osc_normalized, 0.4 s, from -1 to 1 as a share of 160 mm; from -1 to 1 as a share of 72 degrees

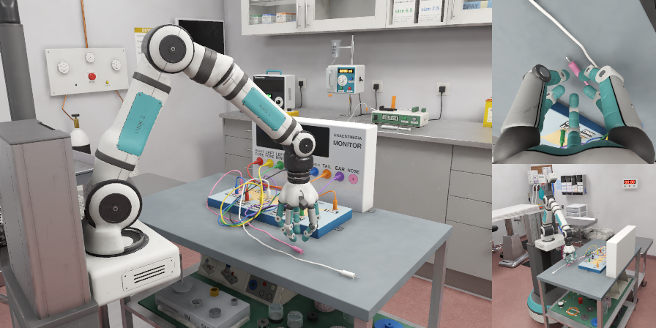R 518 -128 50, 0 -1 -100, 2 100 -1, 34, tips 0 -25 147, 24 -8 147, 15 20 147, -15 20 147, -23 -8 147. Base. Camera -259 -909 537, 59 77 -26, 79 -61 -2

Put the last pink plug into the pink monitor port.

[-0.053, -0.070, -0.162, 0.001, 0.001, -0.015, 0.60, 0.000, 0.013, 0.000, -0.019, 0.006, 0.000, -0.013, -0.015, -0.001, 0.005, -0.014, 0.000, 0.014, 0.004, 0.000, 0.000, 0.000, 0.000]
